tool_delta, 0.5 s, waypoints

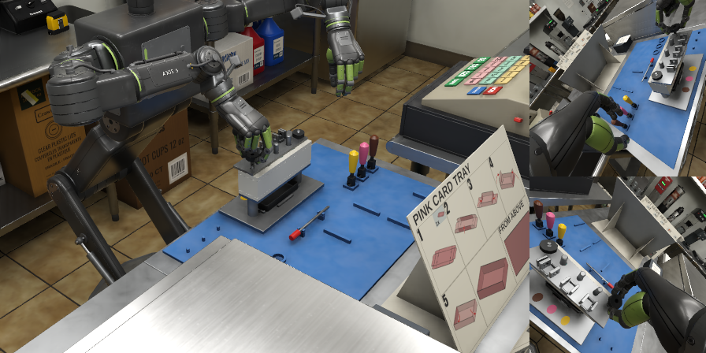R -25 725 1200, 0 100 0, 89 0 -47, 22, tips 15 29 124, 24 65 125, 6 66 125, -10 43 56, -22 42 51. L 187 688 1469, 0 100 -1, -29 0 96, 37, tips 15 -21 124, 24 -72 126, 6 -73 126, -10 -40 66, -22 -39 60. Base. Camera 908, 0 55 84, 100 0 0

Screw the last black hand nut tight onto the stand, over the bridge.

R499503502500500500485t501513496i499492497m500492497r500499500l501500500 L500500500500500500501t500500500i500500500m500500500r500500499l500500500 B500500500
